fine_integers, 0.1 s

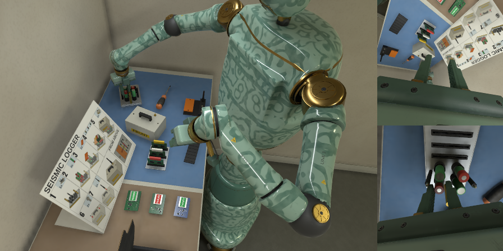R 431 -507 80, -1 2 -100, -99 -12 1, 23. L 395 121 392, 23 -48 -85, 97 0 26, 34. Base. Camera 596 579 1040, -29 -59 -75, -92 40 5
43133,-50747,7997,-23466,20840,305,2326,39453,12118,39181,18966,17752,-2245,3424,0,0,0

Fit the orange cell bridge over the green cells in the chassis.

43073,-50767,10249,-23458,20842,313,2326,39455,12111,39178,18966,17753,-2244,3425,1,-3,-2
